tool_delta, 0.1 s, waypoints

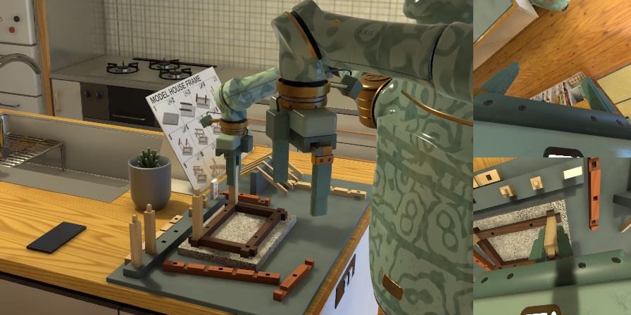R -3 615 1525, 0 100 0, 39 0 92, 17. L 87 353 837, 0 100 0, 35 0 -94, 110. Base. Camera 732, 0 34 94, 100 -1 0

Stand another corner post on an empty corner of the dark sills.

R500500501500500500514 L499500500 B500500500
